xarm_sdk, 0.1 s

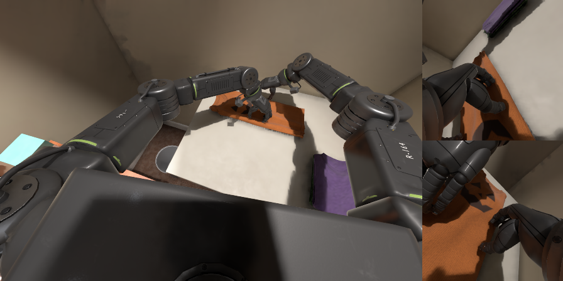R 641 -148 30, 0 0 -100, 17 99 0, 48, tips 13 9 104, 18 70 105, 3 69 105, -11 70 102, -23 71 92. L 515 -126 31, 0 0 -100, 17 98 0, 47, tips 12 -9 104, 17 -69 105, 3 -70 105, -11 -70 102, -23 -71 92. Base. Camera 117 10 541, 44 8 -89, 17 -99 0
right.set_servo_cartesian([641.4, -147.6, 30.4, 180.0, -0.1, 170.3])
right.set_gripper_position(502)
right.move_thumb(12.6, 9.4, 104.5)
right.move_index(17.6, 69.6, 105.1)
right.move_middle(3.4, 69.5, 105.1)
right.move_ring(-10.6, 70.0, 102.2)
right.move_little(-23.1, 71.4, 91.9)
left.set_servo_cartesian([514.8, -126.3, 30.9, 179.9, 0.0, 170.0])
left.set_gripper_position(500)
left.move_thumb(12.3, -9.4, 104.5)
left.move_index(17.2, -69.2, 105.2)
left.move_middle(3.2, -69.7, 105.2)
left.move_ring(-10.7, -69.6, 102.4)
left.move_little(-22.7, -71.3, 92.1)
base.move(0.0, 0.0, 0.0)

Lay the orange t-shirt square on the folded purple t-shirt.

right.set_servo_cartesian([641.3, -147.7, 23.2, 180.0, 0.0, 170.3])
right.set_gripper_position(503)
right.move_thumb(12.7, 9.2, 104.5)
right.move_index(17.6, 69.8, 105.1)
right.move_ring(-10.6, 70.1, 102.2)
right.move_little(-23.1, 71.6, 91.9)
left.set_servo_cartesian([515.0, -126.5, 23.4, 179.9, 0.0, 170.0])
left.move_thumb(12.3, -9.3, 104.5)
left.move_index(17.2, -69.4, 105.2)
left.move_ring(-10.7, -69.8, 102.4)
left.move_little(-22.6, -71.3, 92.1)
